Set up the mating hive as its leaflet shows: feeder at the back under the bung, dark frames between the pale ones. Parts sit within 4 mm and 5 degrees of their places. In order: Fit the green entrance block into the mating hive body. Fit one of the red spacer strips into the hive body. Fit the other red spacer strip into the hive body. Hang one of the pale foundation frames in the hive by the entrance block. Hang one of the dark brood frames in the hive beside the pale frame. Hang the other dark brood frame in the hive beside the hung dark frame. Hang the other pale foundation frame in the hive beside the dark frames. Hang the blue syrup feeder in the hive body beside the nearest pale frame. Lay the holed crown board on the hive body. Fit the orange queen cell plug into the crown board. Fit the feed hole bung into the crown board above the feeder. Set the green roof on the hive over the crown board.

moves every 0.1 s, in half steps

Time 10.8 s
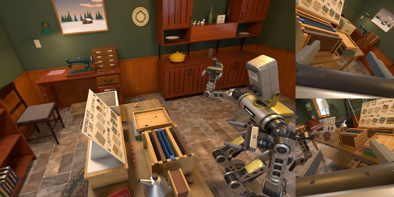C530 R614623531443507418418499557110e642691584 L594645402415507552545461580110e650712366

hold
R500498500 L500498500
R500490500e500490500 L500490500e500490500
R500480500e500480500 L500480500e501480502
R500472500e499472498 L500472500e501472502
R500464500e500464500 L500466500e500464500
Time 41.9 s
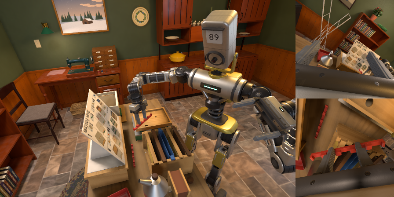C530 R486653440515598489559500581047e483616516 L577583349402507479478461589110e642650362

B500500585
B500500585
B500500585
B500500584
R500500500498500501500 B500500582
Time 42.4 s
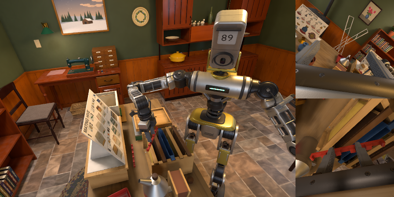C530 R500653404518598494530500595047e473616475 L615583347414507449451461578110e673650380

B500500580
B500500578
B500500575
B500500572
B500500568
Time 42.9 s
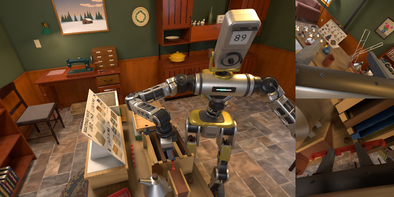C530 R522653377518598499501501600047e476616438 L648583356432507427431461560110e695650404

B500500564
B500500560
B500500556
B500500551
B500500545
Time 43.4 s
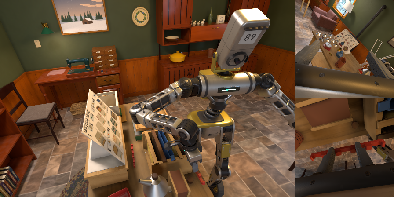C530 R543653361518598503479501598047e485616410 L672583369450507413419461543110e706650426

R497500500 L499500498 B500500540
B500500534
B500500528
B500500522
B500500516
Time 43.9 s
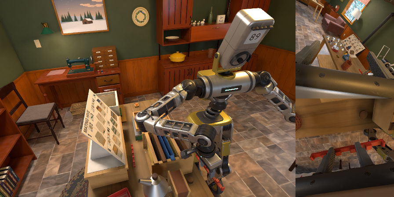C530 R556653355518598505467501594047e492616397 L683583378461507408414461533110e710650439

R498500501 L499500498 B500500509
B499500504
B492500501
B480500500
B467500500
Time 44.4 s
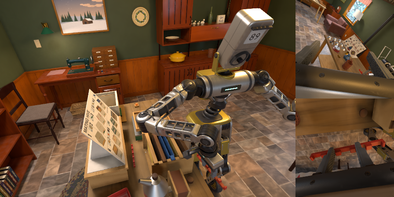C530 R557653357518598506466500594047e493616399 L683584382463507407414460531110e710650445

B455500500
B446500500
B440500500
B438500500
B438500500
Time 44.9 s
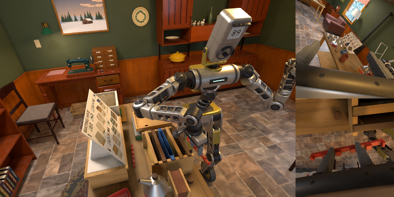C530 R551653387518598506466501594047e486616427 L677583411463507407414461532110e703650473

B442500500
B448500500
B457500500
B469500500
B482500500
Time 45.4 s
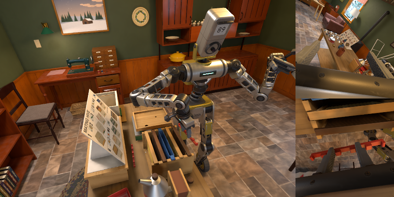C530 R545653413518598505466501594047e481616453 L671583437463507407414461532110e698650499

B494500499
B500500493
B501500482
B500500470
R497498502 L497498502 B500500460
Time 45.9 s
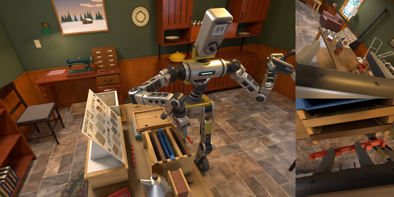C530 R539653416518598505470501596047e477616460 L667583434458507409415461536110e696650495

L497500500 B499500450
B499500442
B499500435
B500500429
L499500498 B500500424
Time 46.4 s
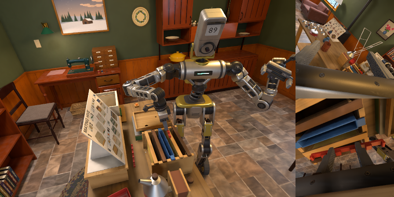C530 R516653430519598500493501600047e465616487 L644583419439507421426461554110e687650472

R498500501 B500500422
B500500422
B500500423
B500500426
B500500430
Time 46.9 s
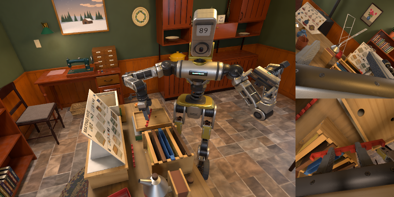C530 R492653456518598495522501598047e460616525 L611583408419507442445461573110e667650445

B500500436
B500500443
R502500499 B500500452
L503500500 B500500462
B500500473
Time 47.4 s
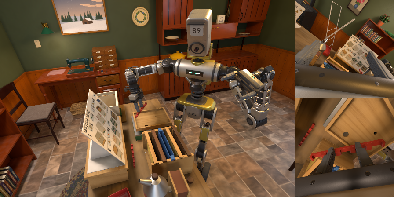C530 R480653477517598492541501591047e463616551 L587583406409507460460461583110e650650431

B500500484
R500500497 L503500500
hold
hold
hold
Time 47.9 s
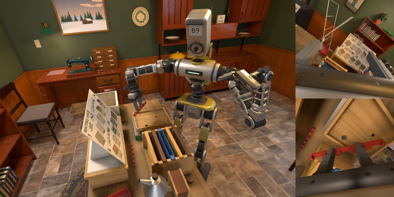C530 R479653479516598491544501590047e463616554 L584583406408507462463461584110e647650430

hold
R483498515500508500500
R462498533500516500500
R440498551500524497500
R425498560500530497500
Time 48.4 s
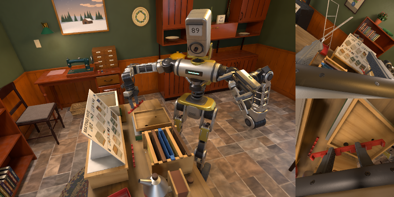C530 R469652487516598489556500583047e464613562 L584583406408507462463461584110e647650430

R417496563502534499500
R413496561502536499500
R409498559502534499500
R407500556502534499500
R406502551502534499500
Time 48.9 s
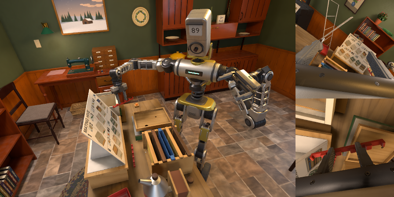C530 R445652503514598485580498561047e468606576 L584583406408507462463461584110e647650430

R404502545502534499500
R401504537504536499500
R400510529504536499500
R402518512503534500500
R411524493503530500500
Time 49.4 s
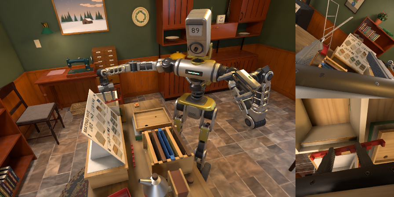C530 R418655511511598484595495532047e466609570 L584583406408507462463461584110e647650430

R435526478503524500500
R460522475501518502500
R481512481501510502500
hold
hold
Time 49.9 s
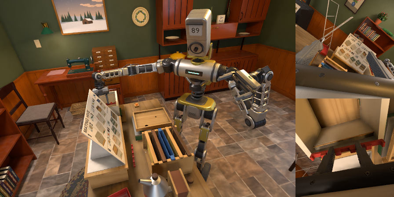C530 R410659507509598484598495521047e463613558 L584583406408507462463461584110e647650430

R500500500
R500502500
R500508500
R500516500498500501500
R497516500
R496512498
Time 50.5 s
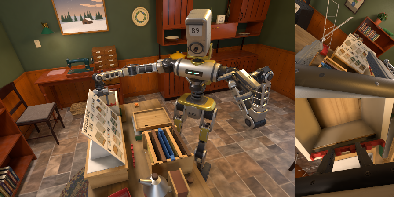C530 R410661507508598483598495521047e464613559 L584583406408507462463461584110e647650430

R498510497500500503500
R499512498499500506500
R500512500498500507500
R502512499498500507500
R500512497
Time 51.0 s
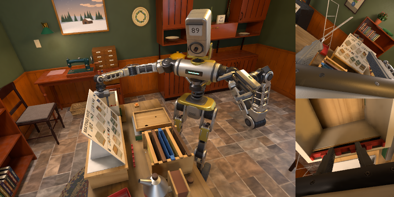C530 R410664507504598482598500521047e464614561 L584583406408507462463461584110e647650430

R500512497
R500514497
R500512500
R500506500
hold
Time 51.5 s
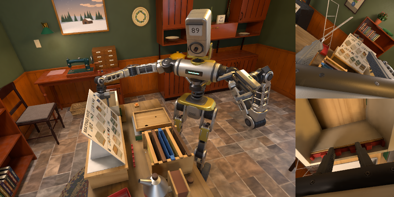C530 R410667506504598482598500521047e464615561 L584583406408507462463461584110e647650430

hold
R500500500500500500511
hold
hold
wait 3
R500476500
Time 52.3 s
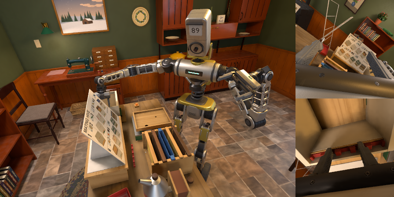C530 R410667506504598482598500521058e464615561 L584583406408507462463461584110e647650430

R502450499501498502500
R514426492502488506500
R531416482501478509500
R550422471502472513500
R567438459505468516500
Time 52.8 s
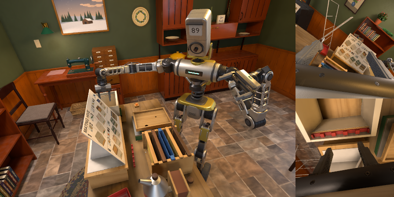C530 R416649502499599483594507535058e464610564 L584583406408507462463461584110e647650430

R572454450505466516500
R574466441505466516500
R575478433502466516500e495500479
R576490427502466516500e492502466
R572500423502466513500
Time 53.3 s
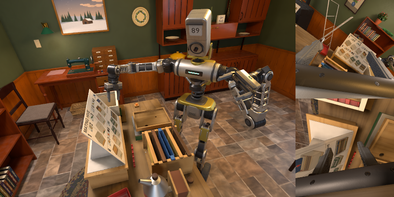C530 R437640486487598485576520562058e463610560 L584583406408507462463461584110e647650430

R570510419503466510500
R566522417503464510500
R560532416504464509500
R554546418505464506500
R549556422506466505500
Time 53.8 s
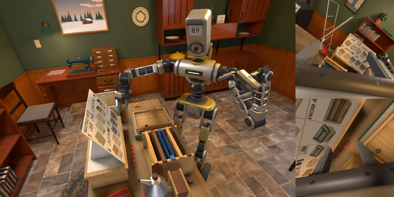C530 R454647464484597483549522584058e463615542 L584583406408507462463461584110e647650430

R541568428508466504500
R534578435511464505500
R527588446512464503500
R522592452512466503500
R515598462514466505500
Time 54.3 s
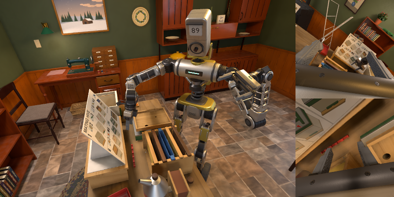C530 R463669447485598489518514597058e468623525 L584583406408507462463461584110e647650430

R510602473514466505500
R506604481514466505500
R504600485512468506500
R503580490509474506500
R501556494505482504500
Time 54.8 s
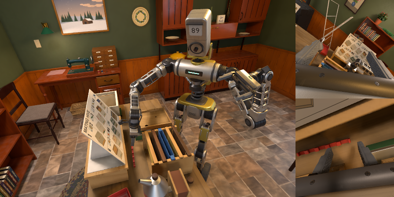C530 R465695441483598497487501599058e475632515 L584583406408507462463461584110e647650430

R499528498
R500510500500498500500
hold
hold
R495494484
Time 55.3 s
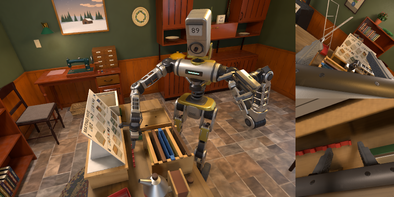C530 R465699441482598497483500599058e476633514 L584583406408507462463461584110e647650430

R492490466
R497490455
R500494453
R509498454500500503500
R514502458499500506500
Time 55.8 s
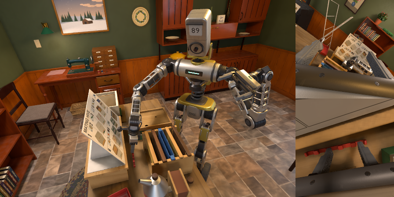C530 R465697430482598497484500599058e482631502 L584583406408507462463461584110e647650430

R516506464500500507500
R514506472500500507500
R511504485
R504500495
hold
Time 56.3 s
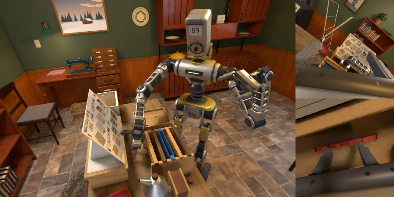C530 R468699424478597497483499599058e488630496 L584583406408507462463461584110e647650430

hold
R500512500499500498500
R500524500
R500530500499500498500
R500526500
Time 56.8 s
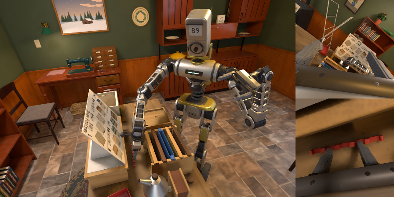C530 R468703424479598496484500599058e489632496 L584583406408507462463461584110e647650430

R500516500
hold
hold
R500500500500500500460
R498500501500500500460
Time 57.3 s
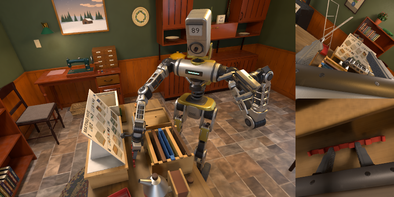C530 R468705424479598496483500599047e490633495 L584583406408507462463461584110e647650430

R500500500500500500460
R500500500500500500490
R500500500500500500490
R500500500500500500490
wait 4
R500482500
R498460501
R498436504
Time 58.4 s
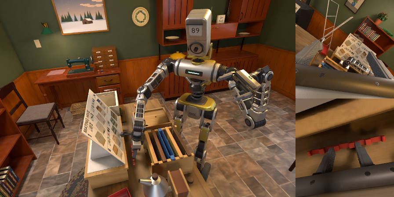C530 R468700424478598496483501599047e488631496 L584583406408507462463461584110e647650430

R495418511
R492402516502502499500
R488396524502504499500
R484396532502508499500
R479398540502514499500
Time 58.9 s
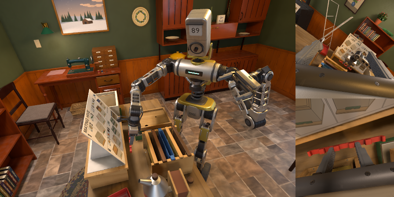C530 R465675429479598497486500599047e477622503 L584583406408507462463461584110e647650430

R475404548502522499500
R471408556502526499500
R467414564502528499500
R465420570500530497500e468458551
R461428575500532497500e467442556
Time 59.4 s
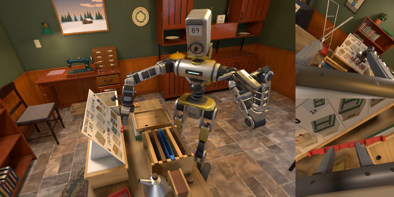C530 R457650445479598502510500600047e469611515 L584583406408507462463461584110e647650430

R459432579502532499500e470434561
R458438585502532499500e477438566 Le498500501
R458444588502532499500e482440567
R456450589502532499500e488452568
R454454590502532499500e492466568
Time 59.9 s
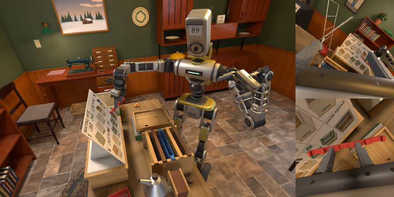C530 R446634468481598508539500592047e463596533 L584583406408507462463461584110e647650430

R453460591502532499500e496476565
R452464594502532499500e499482567
R452470597502532499500
R450474598502530499500
R449480597502530499500
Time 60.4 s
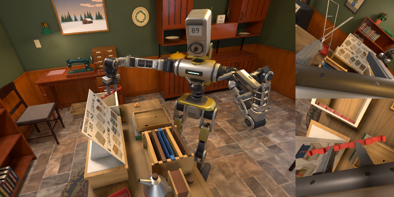C530 R432625494486598514565498576047e462592551 L584583406408507462463461584110e647650430

R450486598502532499500
R450492598503532500500e508498549
R450498598503532500500e511498549
R450504598502532499500e511500542
R451512600502530499500
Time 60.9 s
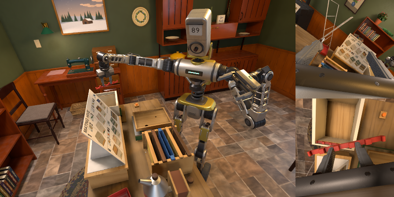C530 R419623521493598518584496553047e465592565 L584583406408507462463461584110e647650430

R452520597503530500500
R452528594503532500500
R454540590503530500500
R456552586503526500500
R461566575503518500500
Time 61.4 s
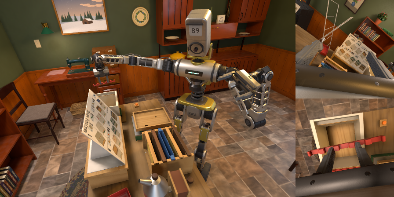C530 R406632546499598521596495528047e466596571 L584583406408507462463461584110e647650430

R466578565503512500500
R472588553501508502500
R479592540
R487576527500502500500
R492554513
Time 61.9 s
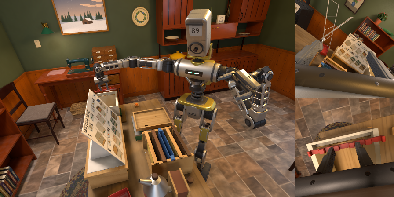C530 R400655560501597523598494521047e467601572 L584583406408507462463461584110e647650430

R496526505
R498508501
hold
hold
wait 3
R500498497
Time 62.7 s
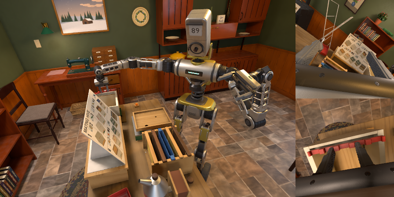C530 R399658560501597523598495521047e467601572 L584583406408507462463461584110e647650430

hold
hold
hold
R500510500498500501500
R501518502
R498516501498500501500
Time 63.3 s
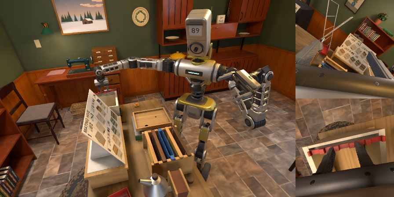C530 R399660560500598522598495521047e467602572 L584583406408507462463461584110e647650430

R494512502
R496512501498500504500
R498512501499500506500
R500510503500500507500
R501512502499500506500
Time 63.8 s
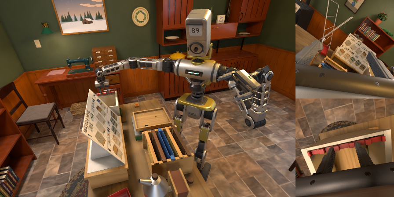C530 R398663560496598521598499521047e467602574 L584583406408507462463461584110e647650430

R501514502
R500514503
R497512502
R500510500
R502508499
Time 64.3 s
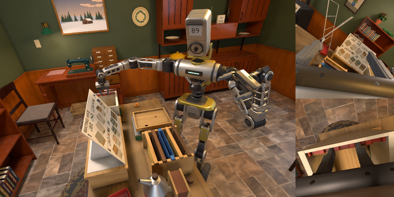C530 R398667561495598521598500521047e468603575 L584583406408507462463461584110e647650430

hold
R500500500
hold
hold
R500500500500500500511
hold
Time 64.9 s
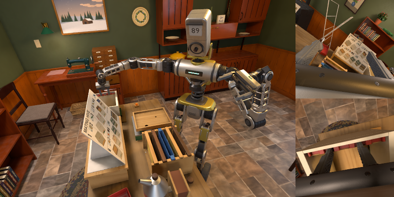C530 R398667561495598521598501521058e468603575 L584583406408507462463461584110e647650430

hold
hold
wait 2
R500476500
R502454499500498500500
R512448486500490500500
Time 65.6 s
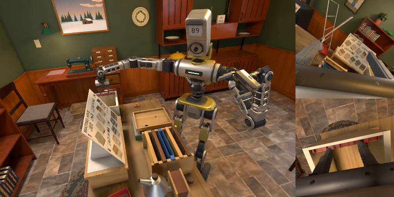C530 R399661560495598520597501523058e468602576 L584583406408507462463461584110e647650430

R524456472500480497500
R538468457499472496500
R547482446498466494497
R552490440496462495500
R554494438498462497500
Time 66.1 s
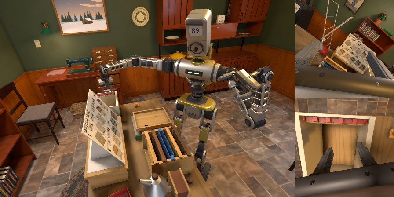C530 R410654547492598517586498550055e471602582 L584583406408507462463461584110e647650430

R554494438499462498500
R554496438497462500496
R554498438497464500500
R554498438497464500500
R553498437496462501500
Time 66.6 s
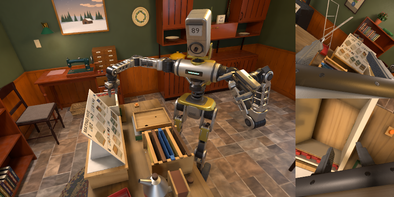C530 R425653530486598512563500577051e472602584 L584583406408507462463461584110e647650430

R551500438496462501497
R551500438497462502500
R551500438495462504500
R551500438495462504500
R552500440497464502497
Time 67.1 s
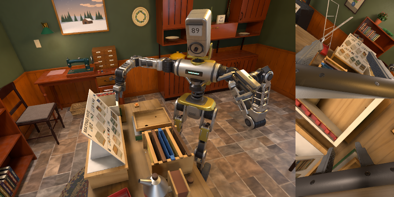C530 R439653513481598502532504595045e471602581 L584583406408507462463461584110e647650430

R553500437498462504500
R553500437498462504500
R554502438498462501500e485490466 Le501500502
R554502438498462501497
R554500436498462501500
